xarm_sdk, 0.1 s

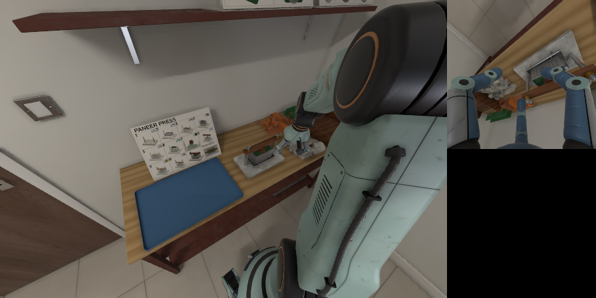R 306 -330 231, 13 -19 -97, 93 36 6, 74, tips 0 -45 146, 39 23 147, -39 22 146. Base. Camera 42 169 712, 61 -35 -71, -50 -86 0
arm.set_servo_cartesian([306.1, -330.0, 231.5, 176.8, 13.1, 110.2])
arm.set_gripper_position(441)
arm.move_thumb(0.0, -44.7, 146.3)
arm.move_index(38.7, 22.7, 146.5)
arm.move_middle(-39.0, 22.4, 146.3)
base.move(0.0, 0.0, 0.0)

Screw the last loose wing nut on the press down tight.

arm.set_servo_cartesian([259.7, -369.6, 233.8, 174.0, 17.4, 103.0])
arm.set_gripper_position(443)
arm.move_thumb(0.0, -44.5, 146.3)
arm.move_index(38.7, 22.8, 146.9)
arm.move_middle(-39.3, 22.6, 146.4)
base.move(0.0, 0.2, 0.0)
